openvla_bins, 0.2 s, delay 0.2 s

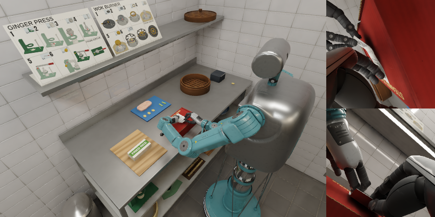R 166 80 1359, -61 16 77, -42 -90 -15, 0, tips 15 38 124, 20 49 125, 5 51 124. L 52 73 1389, -26 -15 95, -96 10 -25, 56, tips 15 -11 125, 20 -82 125, 4 -82 125. Base. Camera 1027, -6 -78 -62

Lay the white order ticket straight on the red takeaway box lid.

128 128 128 128 128 128 28 129 124 127 128 134 128 128 133 128 128 128 128 128 128 128 149 128 128 128 128 128 128 128 128 128 128 128 128
